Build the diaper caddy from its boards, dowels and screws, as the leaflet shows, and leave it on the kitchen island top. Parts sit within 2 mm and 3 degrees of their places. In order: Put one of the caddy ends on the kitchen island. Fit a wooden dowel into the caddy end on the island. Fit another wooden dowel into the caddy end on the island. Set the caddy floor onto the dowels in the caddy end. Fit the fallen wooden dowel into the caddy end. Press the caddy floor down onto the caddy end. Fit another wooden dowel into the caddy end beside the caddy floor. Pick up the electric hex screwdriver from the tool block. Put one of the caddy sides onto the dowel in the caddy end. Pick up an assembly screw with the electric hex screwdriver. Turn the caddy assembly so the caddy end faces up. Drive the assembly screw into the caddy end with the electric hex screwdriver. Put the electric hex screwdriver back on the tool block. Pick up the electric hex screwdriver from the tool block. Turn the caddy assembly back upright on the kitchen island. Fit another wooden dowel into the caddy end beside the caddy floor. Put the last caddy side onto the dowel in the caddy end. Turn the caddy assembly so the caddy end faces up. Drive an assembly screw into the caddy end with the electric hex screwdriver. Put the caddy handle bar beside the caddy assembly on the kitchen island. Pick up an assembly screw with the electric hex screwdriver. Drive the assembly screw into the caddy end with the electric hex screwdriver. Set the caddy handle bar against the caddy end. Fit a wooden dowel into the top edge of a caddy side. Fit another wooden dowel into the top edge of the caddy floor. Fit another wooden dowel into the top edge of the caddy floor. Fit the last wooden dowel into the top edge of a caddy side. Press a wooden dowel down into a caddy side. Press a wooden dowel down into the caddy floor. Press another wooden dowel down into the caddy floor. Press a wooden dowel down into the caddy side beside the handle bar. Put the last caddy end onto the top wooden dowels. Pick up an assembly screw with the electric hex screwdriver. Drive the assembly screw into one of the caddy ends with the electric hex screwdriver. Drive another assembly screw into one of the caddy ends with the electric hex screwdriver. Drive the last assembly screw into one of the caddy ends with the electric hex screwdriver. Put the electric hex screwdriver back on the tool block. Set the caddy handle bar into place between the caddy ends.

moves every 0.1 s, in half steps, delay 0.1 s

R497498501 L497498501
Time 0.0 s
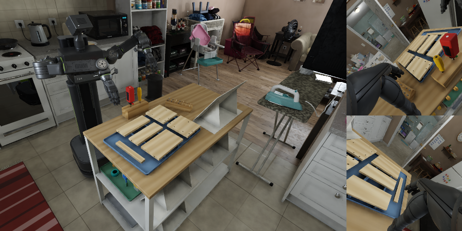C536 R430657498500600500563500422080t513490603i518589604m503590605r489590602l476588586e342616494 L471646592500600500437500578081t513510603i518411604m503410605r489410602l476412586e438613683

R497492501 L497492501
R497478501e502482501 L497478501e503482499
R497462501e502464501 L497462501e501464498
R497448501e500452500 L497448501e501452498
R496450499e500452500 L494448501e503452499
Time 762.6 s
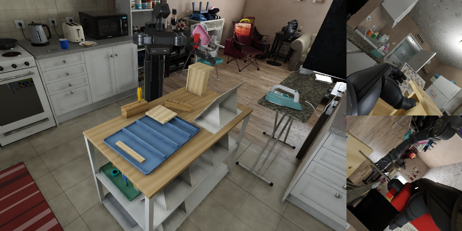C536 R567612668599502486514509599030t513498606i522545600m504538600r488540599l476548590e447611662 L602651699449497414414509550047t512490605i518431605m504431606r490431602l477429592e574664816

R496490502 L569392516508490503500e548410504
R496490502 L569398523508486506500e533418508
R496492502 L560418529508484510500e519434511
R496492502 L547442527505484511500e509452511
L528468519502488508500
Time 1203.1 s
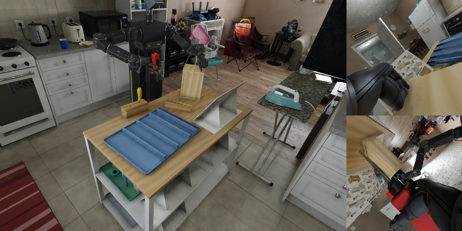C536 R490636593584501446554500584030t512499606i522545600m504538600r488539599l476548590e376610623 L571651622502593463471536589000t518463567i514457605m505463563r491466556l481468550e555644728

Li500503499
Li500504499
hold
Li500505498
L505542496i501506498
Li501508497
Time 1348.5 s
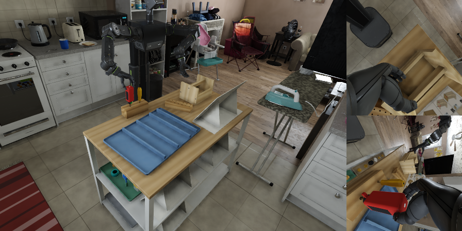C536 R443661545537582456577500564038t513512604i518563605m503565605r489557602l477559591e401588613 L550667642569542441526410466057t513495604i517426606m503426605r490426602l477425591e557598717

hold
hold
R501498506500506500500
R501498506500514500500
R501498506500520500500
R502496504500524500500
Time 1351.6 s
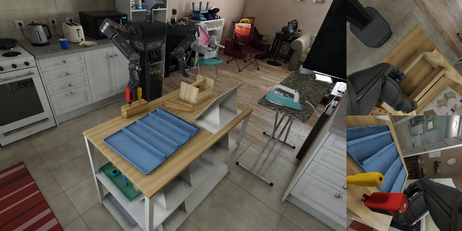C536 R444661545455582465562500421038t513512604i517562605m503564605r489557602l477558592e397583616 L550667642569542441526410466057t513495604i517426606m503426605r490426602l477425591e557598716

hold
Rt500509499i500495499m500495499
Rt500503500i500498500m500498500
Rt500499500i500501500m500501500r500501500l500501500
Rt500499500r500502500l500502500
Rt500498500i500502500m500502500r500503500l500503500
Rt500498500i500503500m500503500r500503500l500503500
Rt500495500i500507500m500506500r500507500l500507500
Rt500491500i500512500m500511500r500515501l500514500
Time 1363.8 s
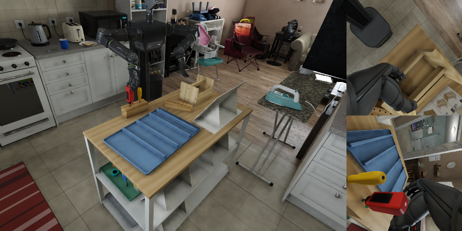C536 R444661546458582461567500426067t512499605i518579605m503579605r489579603l477580590e385600617 L550667642569542441526410466057t513495604i517426606m503426605r490426602l477425591e557599716

hold
hold
Rr501500500
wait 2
R503480507
R503462509
R494446523
R479440537
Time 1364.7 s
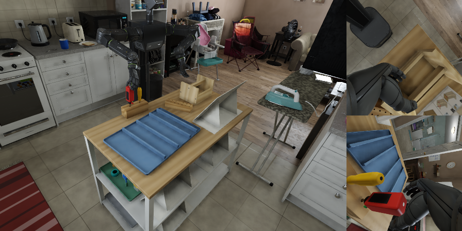C536 R444657546458582461567499426068t512498605i518579605m504579605r490580602l477580590e384600618 L550667642569542441526410466057t513495604i517426606m503426605r490426602l477425591e557599716

R459450552
R443464561
R434476564
R430482566e455608561
R428482565e458576564
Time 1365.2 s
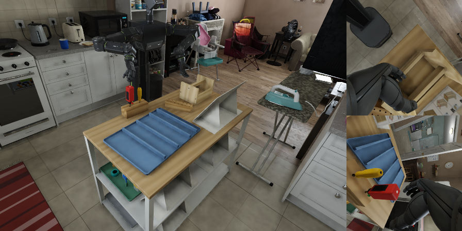C536 R435649557459582461567499426068t512498605i518579605m504579605r490580602l477580590e371623629 L550667642569542441526410466057t513495604i517426606m503426605r490426602l477425591e557599716

R428482565e458546564
R438482554e462524554
R453486543e469506542
R473492525
hold
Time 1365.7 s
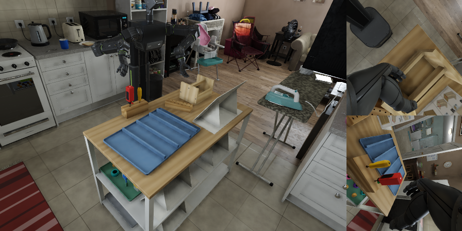C536 R422645568458582461567499426068t512498605i518579605m504579605r490580602l477580590e364630641 L550667642569542441526410466057t513495604i517426606m503426605r490426602l477425591e557599716

R497498505
hold
hold
hold
hold
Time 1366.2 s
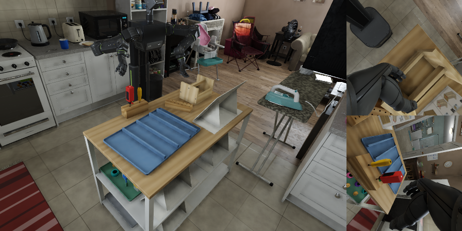C536 R421645569458582461567499426068t512498605i518579605m504579605r490580602l477580590e363630641 L550667642569542441526410466057t513495604i517426606m503426605r490426602l477425591e557599716

hold
hold
hold
hold
hold
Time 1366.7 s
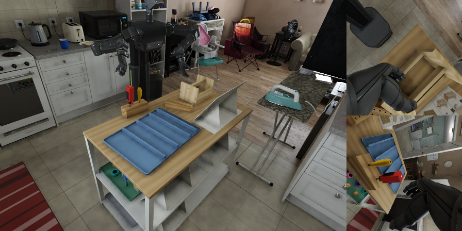C536 R421645569458582461567500426068t512498605i518579605m504579605r490580602l477580590e363630641 L550667642569542441526410466057t513495604i517426606m503426605r490426602l477425591e557599716

done
